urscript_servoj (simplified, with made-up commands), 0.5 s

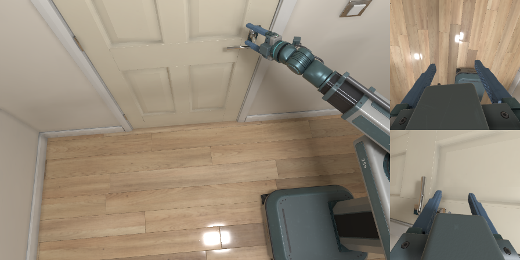R joints 49 60 3 -19 -24 -55, 475 -704 1152, 50 -77 -39, 1 -44 90, 55. L joints 10 152 192 0 -90 0, 783 299 1006, 0 0 -100, 18 -98 0, 80. Torso joints 756. Camera 723 -49 2014, -2 -33 -94, -100 8 -1
right: servoj([0.8518, 0.060, 0.003, -0.3348, -0.4221, -0.9683])
right: rq_move(80)
left: servoj([0.1756, 0.152, 0.192, 0.0016, -1.5746, 0.0012])
left: rq_move(0)
set_torso([0.756])

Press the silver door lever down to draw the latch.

right: servoj([0.8515, 0.059, 0.003, -0.3481, -0.4081, -0.9562])
left: servoj([0.1748, 0.152, 0.192, 0.0020, -1.5749, 0.0021])
set_torso([0.698])
